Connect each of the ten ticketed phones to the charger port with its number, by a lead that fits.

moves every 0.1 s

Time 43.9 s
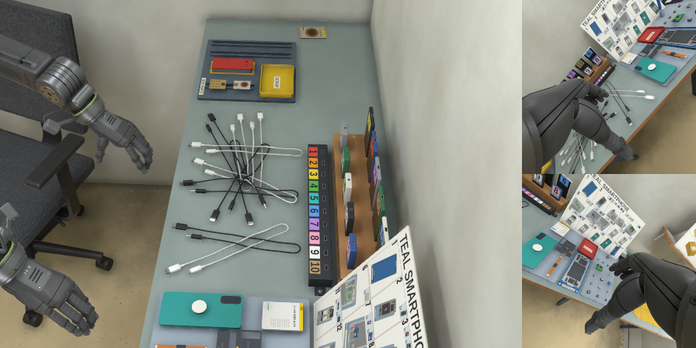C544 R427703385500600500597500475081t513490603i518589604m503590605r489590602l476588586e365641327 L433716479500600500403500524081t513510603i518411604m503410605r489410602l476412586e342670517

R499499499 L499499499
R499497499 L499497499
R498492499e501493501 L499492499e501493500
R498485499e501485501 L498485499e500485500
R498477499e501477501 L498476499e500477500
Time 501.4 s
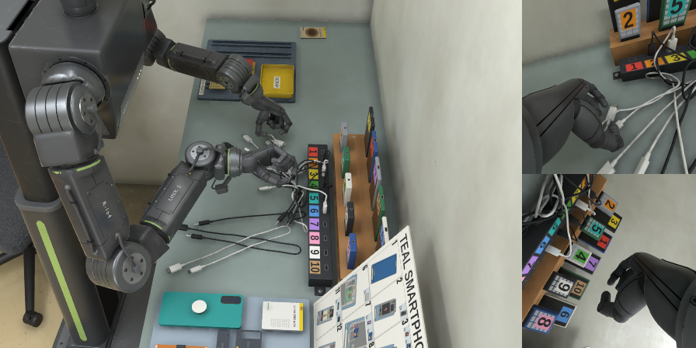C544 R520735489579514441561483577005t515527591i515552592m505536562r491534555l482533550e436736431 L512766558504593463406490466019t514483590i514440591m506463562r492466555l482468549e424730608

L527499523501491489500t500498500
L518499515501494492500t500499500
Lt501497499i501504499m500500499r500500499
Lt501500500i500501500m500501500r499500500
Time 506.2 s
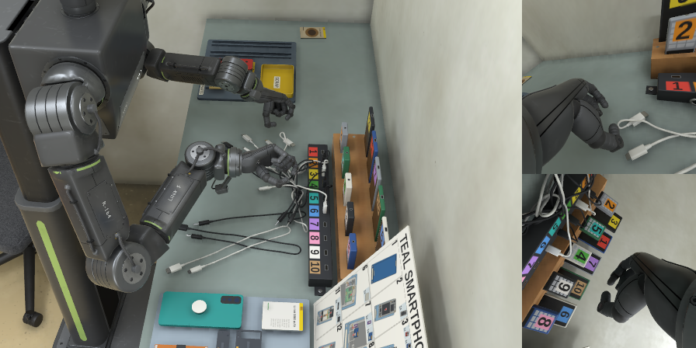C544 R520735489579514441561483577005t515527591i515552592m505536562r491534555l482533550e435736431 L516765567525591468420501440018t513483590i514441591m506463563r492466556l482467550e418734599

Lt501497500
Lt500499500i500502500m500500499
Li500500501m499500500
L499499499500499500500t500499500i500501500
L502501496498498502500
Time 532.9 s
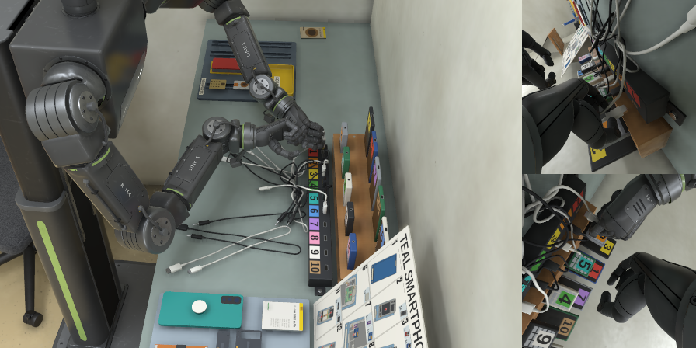C544 R527739515580514441561483578005t515527591i515552592m505536562r491534555l482533550e444739456 L543756543593537496505501600004t515474591i515451592m505462555r492465549l482465544e472696620

Lt500495498i501505497
Lm500500501
Li501505498r500500501
hold
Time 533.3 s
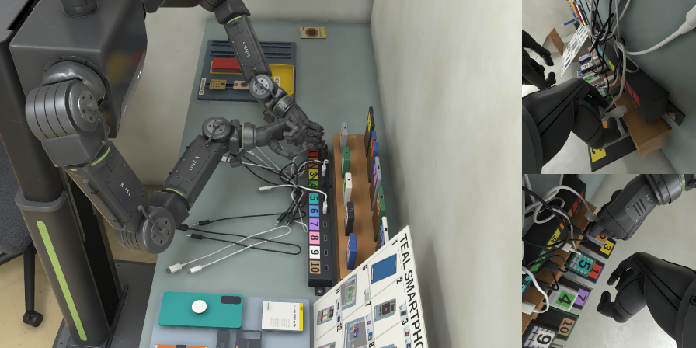C544 R527739515580514441561483578005t515527591i515552592m505536562r491534555l482533550e444739456 L543757543593537496505501600004t514474591i515451592m505462555r492465548l482465544e473695620

L499502499
L499505498500501499500
L498508498500501498500
L499508498
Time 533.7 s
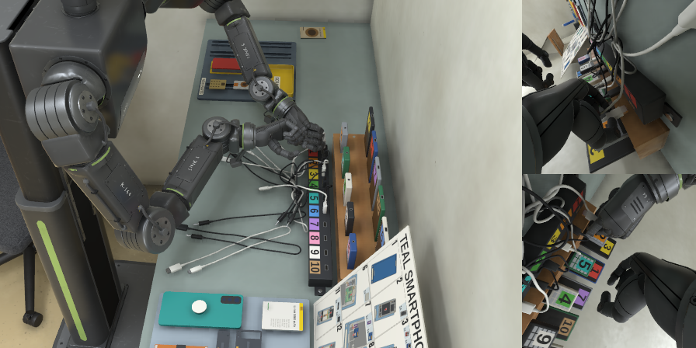C544 R527739515580514441561483578005t515527591i515552592m505536562r491534555l482533550e444739456 L543758542593537495505501600004t514474591i515451593m505462555r492465549l482465544e472697619

hold
L499503499
hold
hold
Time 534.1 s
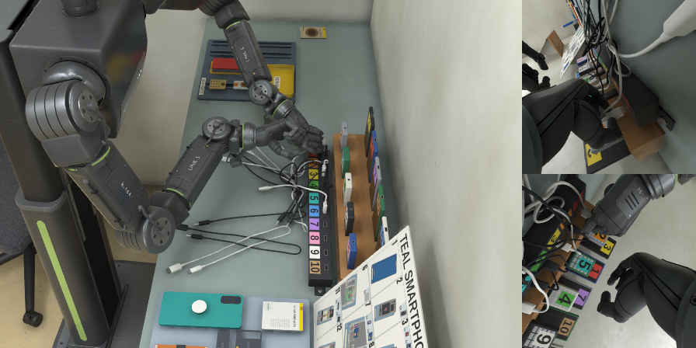C544 R527739515580514441561483578005t515527591i515552592m505536562r491534555l482533550e444739456 L543760542593536495505501600004t514474591i515451593m505462555r492465549l482465544e472698619

hold
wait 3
L499498498
hold
hold
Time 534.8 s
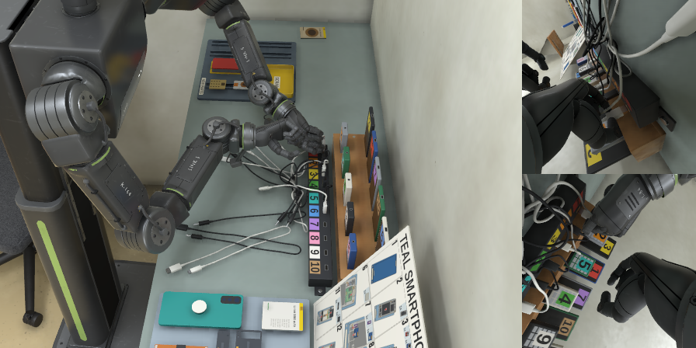C544 R527739515580514441561483578005t515527591i515552592m505536562r491534555l482533550e444739456 L543760542593536495505501600004t514474591i515451593m505462555r492465549l482465544e472698619

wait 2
L499499500
L499500500
hold
L499501500
L499501499
